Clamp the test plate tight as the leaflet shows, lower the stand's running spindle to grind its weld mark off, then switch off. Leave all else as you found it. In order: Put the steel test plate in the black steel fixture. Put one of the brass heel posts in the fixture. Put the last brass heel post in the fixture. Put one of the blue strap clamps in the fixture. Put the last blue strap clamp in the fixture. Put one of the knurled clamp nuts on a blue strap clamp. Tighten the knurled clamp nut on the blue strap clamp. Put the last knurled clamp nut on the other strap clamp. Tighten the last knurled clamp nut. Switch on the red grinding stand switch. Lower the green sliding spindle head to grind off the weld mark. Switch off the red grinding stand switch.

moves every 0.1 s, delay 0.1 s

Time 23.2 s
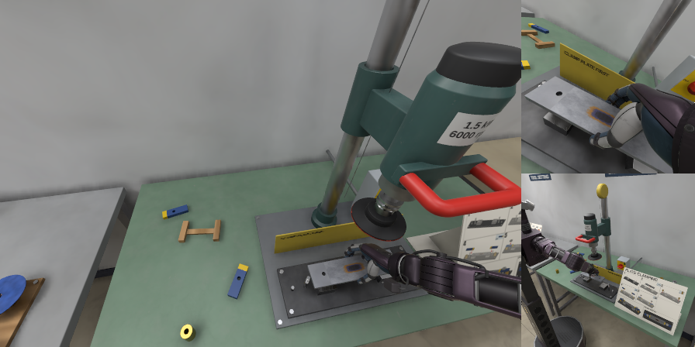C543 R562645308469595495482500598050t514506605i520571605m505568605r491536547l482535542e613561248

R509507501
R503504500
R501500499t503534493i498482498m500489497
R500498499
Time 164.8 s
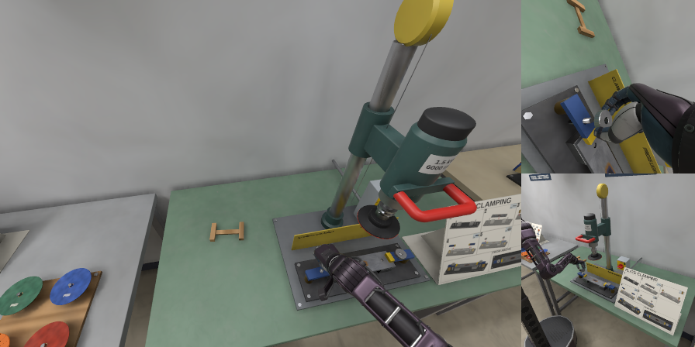C543 R549671322528595510459502591029t513518605i520559605m505560605r492536547l482535543e584617242

hold
R499501499
R497502498
R496503497501500499500t500516496i500494498
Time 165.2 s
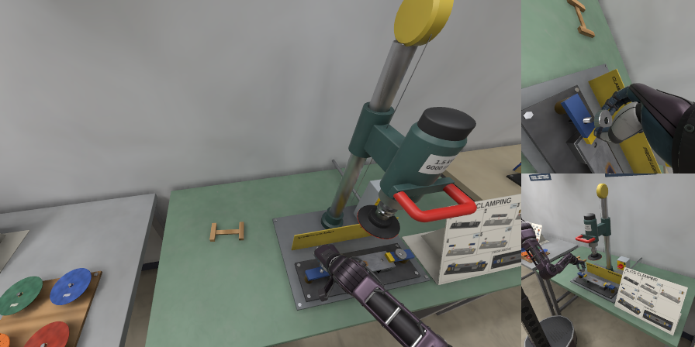C543 R549671321528595510459502591029t513518605i520559605m505560605r492536547l482535543e584617241

R496504496
R496504496501500499500
R496504498
R498503499
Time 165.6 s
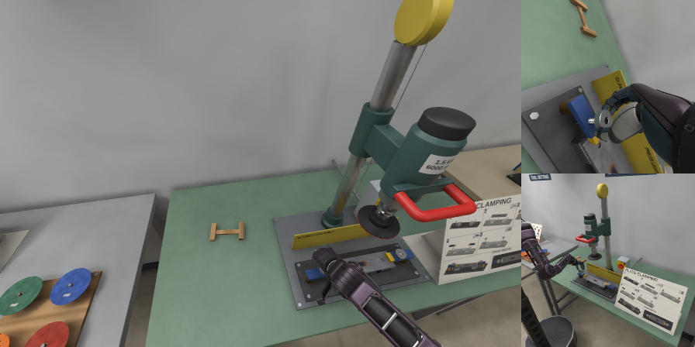C543 R548673320529595512459502591029t513518605i520559605m505560605r492536547l482535543e583618240

R499503500
R499504500
R499505500
R499505500
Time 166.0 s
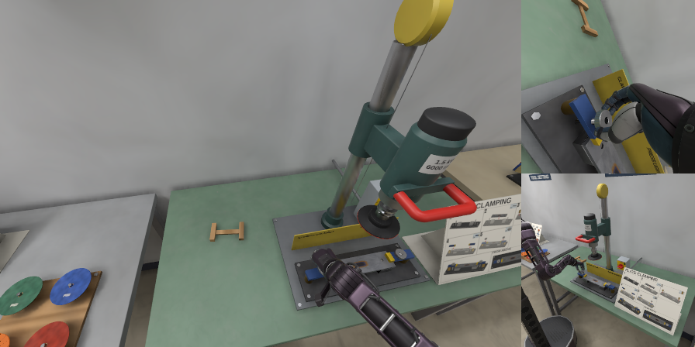C543 R548675320529595512459502591029t513518605i520559605m505560605r492536547l482535543e582619240

R499505500
R499505500
R499505499
R499503500
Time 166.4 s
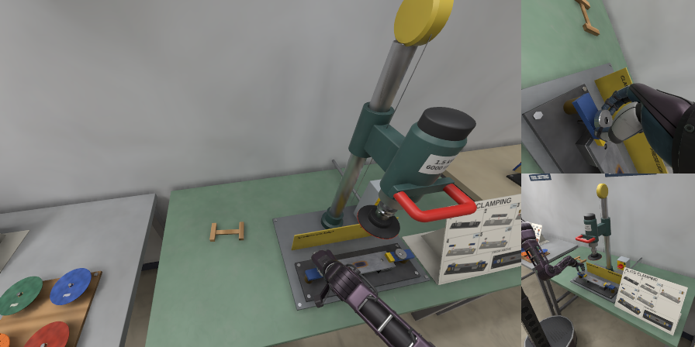C543 R548677320529595512459501591029t513518605i520559605m505560605r492536547l482535543e581619240

hold
R499499500
hold
hold
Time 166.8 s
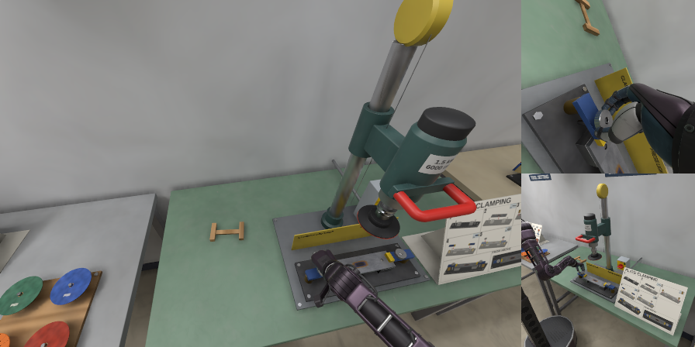C543 R548677320529595512459501591029t512518605i520559605m505560605r492536547l482535543e581620240

Rt502516496m499491497
hold
R499500500
Rt501509498i499497499m500495498
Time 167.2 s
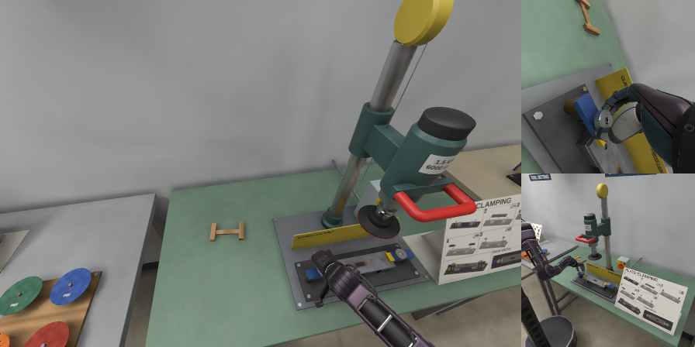C543 R548677320529595512459502591028t513518605i520559605m504560605r492536547l482535543e581620240

Rt500501500i500499500m501500500
Rt500498500i500502500m500502500
Rt500496500i500504500m500504500
Rt500494500i500506500m500506500r500500501l500500501
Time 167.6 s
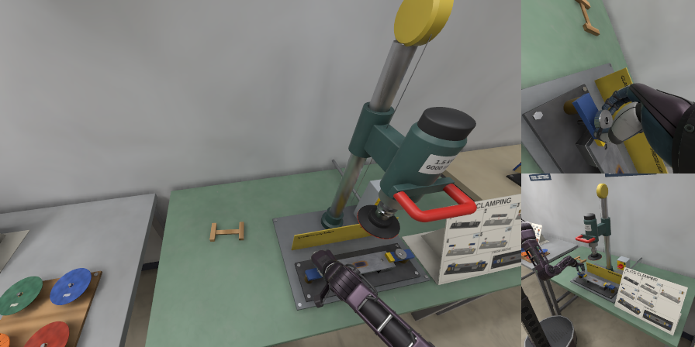C543 R548677320529595512459502591032t513516605i520560605m505562605r492536547l482535543e581620240

Rm500504500r500498503l500499503
Rt500498499r500498506l500498505
Rr500499503
R500500500499500504500t500501500r500500502l500500503
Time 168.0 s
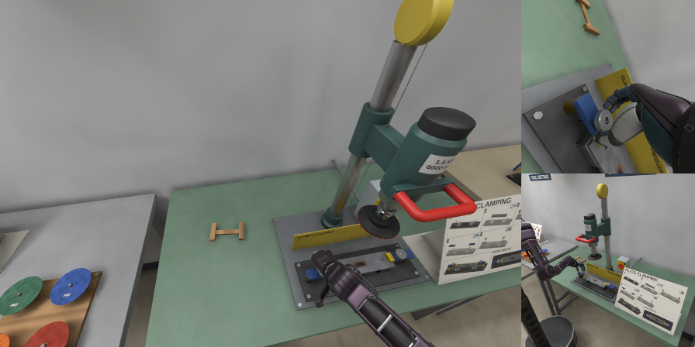C543 R548677320529595512459502591041t512512604i520565605m505566605r492534551l482533546e581620240

R501500500496500511500r500500502l500500502
R505500501493500517500l501500501
R510500504491500520500l501500501
R513499507493501517500r500500502l501500501
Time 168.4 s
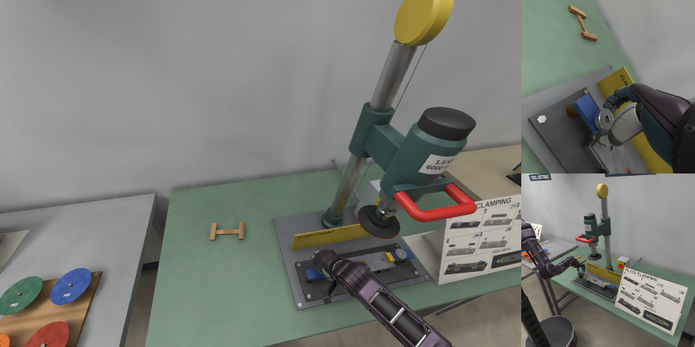C543 R549677320512599505458501591041t513512605i520566605m505566605r492534553l482533549e586616241

R512499510496501510500
R508499512499500503500l500500501
R502499516r500499501
R488499510
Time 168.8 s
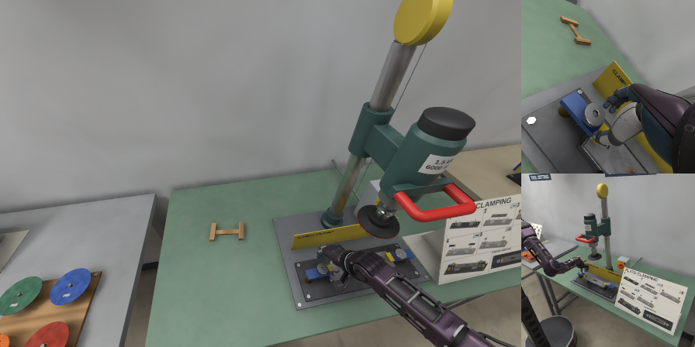C543 R553677324500600500459500591041t513512605i520566605m505566605r492534555l482533550e591610247

R464500493
R460500475
R479499462t511506501
R512498471t509510500
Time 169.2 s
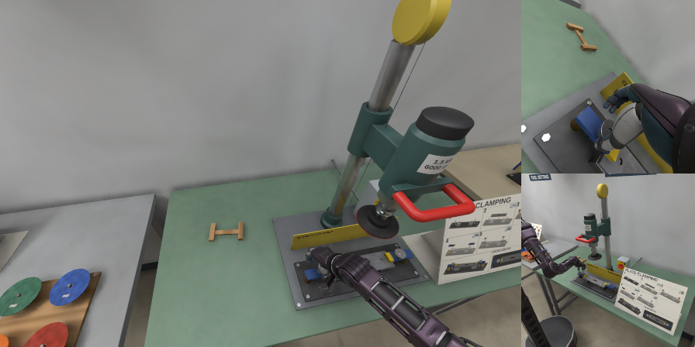C543 R542677320500600500458500591045t509508604i520566605m505566605r492533556l482533550e585615246

R541500496t502503500
R543501522
R523502538t499499500m497488499
R489502529i497491500m499493499
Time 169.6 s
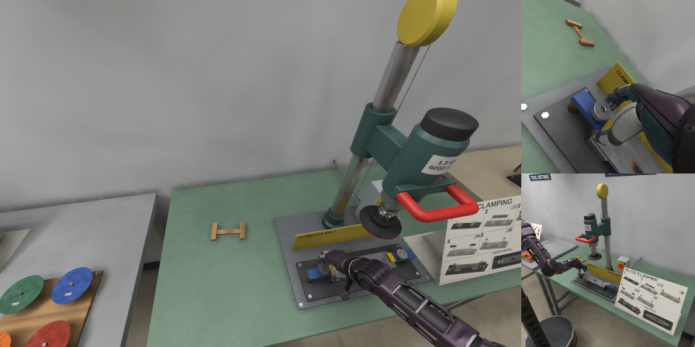C543 R556677321500600500458500591044t513513605i522570605m505569605r492533556l482533550e595608244

R457500503i499498500m500498500
R454498477m500501500
R478497462
R512498471t508509500m500501500
